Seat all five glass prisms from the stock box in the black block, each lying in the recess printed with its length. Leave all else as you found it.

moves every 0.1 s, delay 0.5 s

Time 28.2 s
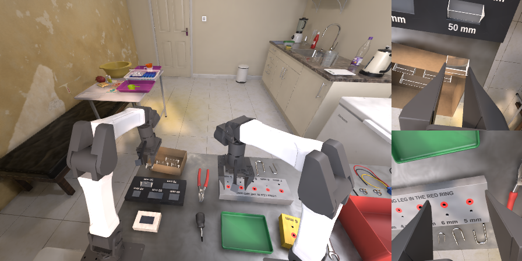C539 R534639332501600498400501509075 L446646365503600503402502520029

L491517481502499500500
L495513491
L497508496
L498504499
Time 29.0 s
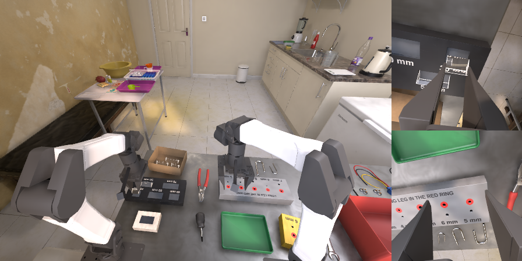C539 R534639332501600498400501509075 L436655342502600506401501515029

L502504496496500499500
L502506495495500499500
L501506496495500500500
L500506497496500500500
L500506497496500500500
hold
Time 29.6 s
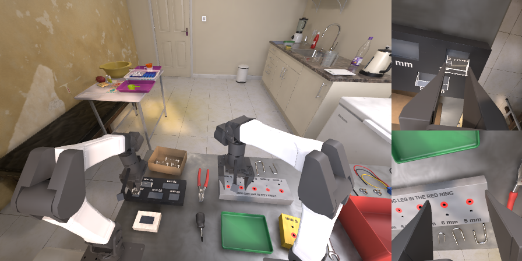C539 R534639332501600498400501509075 L436656342503600506401502515029

hold
L500502499498500500510
hold
hold
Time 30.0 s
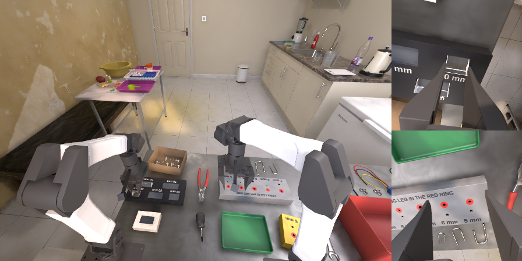C539 R534639332501600498400501509075 L437658341503600501401503515029

L501500500500500499500
hold
hold
hold
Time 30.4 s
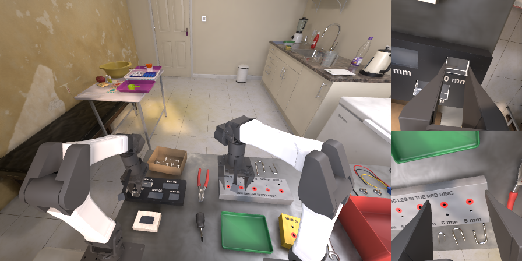C539 R534639332501600498400501509075 L436659340503600499401503515038

L500494500
L501487502501500500500
L504477508
L508469516502501500529
L515467529503502500500
L520472539503503500500
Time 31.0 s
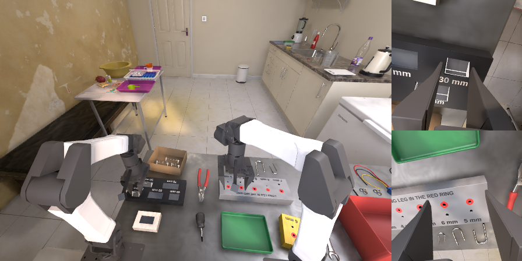C539 R534639332501600498400501509075 L436659340503600498401503515039

L522482546503503500500
L522491548503503500500
L522497550503503501500
L523502551503503501500
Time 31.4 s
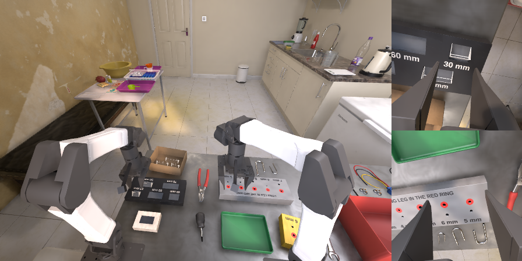C539 R534639332501600498400501509075 L438650344503600500401503516059

L524511549503503500500
L523521546503502500500
L517529535502502501500
L511532524
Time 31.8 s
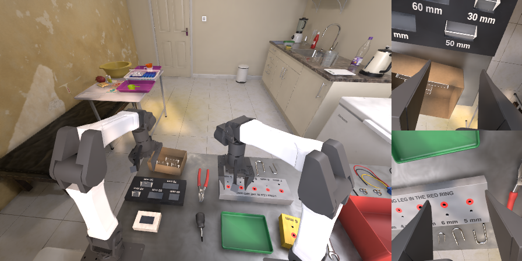C539 R534639332501600498400501509075 L447644362504600505402503520068

L505528512
L501521504
L500513500
hold
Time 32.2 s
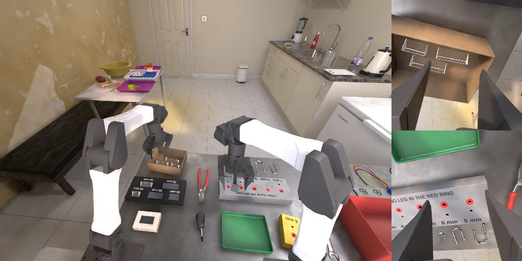C539 R534639332501600498400501509075 L456649381504599510403502524068

L500505498499500501500
L499504498
L499504499
L497507501
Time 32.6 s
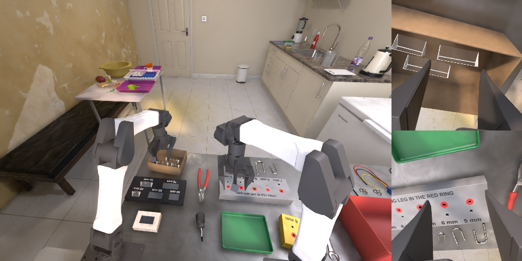C539 R534639332501600498400501509075 L457657385504599511403502524068

L496509502
L496513501
L496516500
L496516499
L496513499
hold
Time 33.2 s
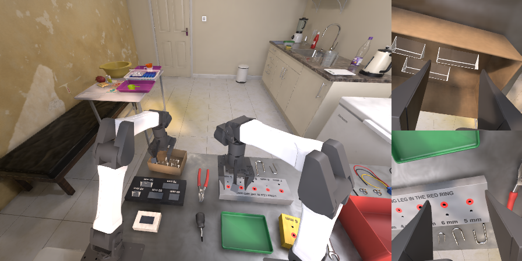C539 R534639332501600498400501509075 L457658385504599511403502524068

L497506499499500500500
L497506499
hold
L497505499499500501488
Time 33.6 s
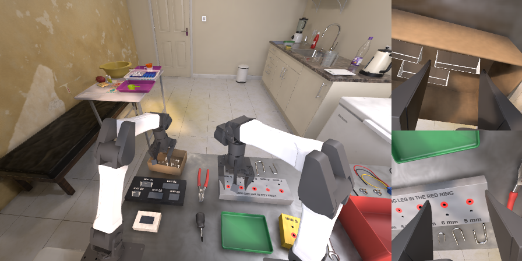C539 R534639332501600498400501509075 L457662386504599511403501524068

hold
hold
hold
L498505500499500500496
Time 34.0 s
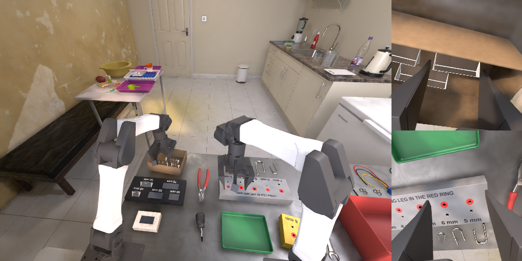C539 R534639332501600498400501509075 L456663386504599511403502524068

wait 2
L498494501500500500500
L499483502501500500500
L500468501
L501457498
L500454488503499499500
L501458476503498499500
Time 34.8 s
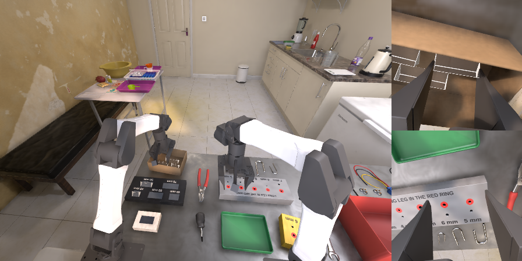C539 R534639332501600498400501509075 L456663385504599511403502524059

L502471465503498499500
L503485456502498499500
L502495451501497500500
L502499452502497500500
